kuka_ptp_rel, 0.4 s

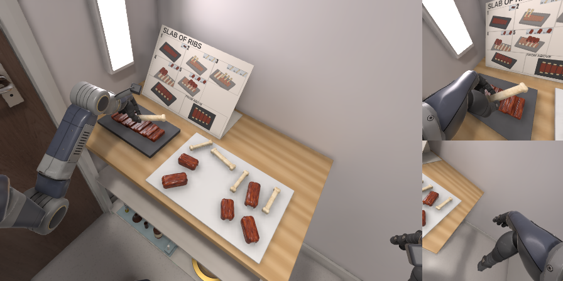R joints 76 71 -48 105 68 -98 12, 445 -390 262, 0 0 -100, 100 0 0, 96, tips 15 -12 123, 21 106 124, 4 106 125, -13 107 122, -28 104 102. L joints 44 25 -28 105 7 -82 42, 532 353 100, 30 -24 -92, -69 -73 -3, 6, tips 15 -32 124, 15 -61 125, 7 -45 63, -10 -43 56, -22 -41 51. Torso joints 529. Base. Camera 155 -128 669, 59 29 -75, 56 -82 12

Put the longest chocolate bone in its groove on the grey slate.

L: PTP_REL {A1 -1.68, A2 0.70, A3 1.82, A4 -2.66, A5 -11.95, A6 -1.46, A7 12.86}
L: GRIP(0.0)
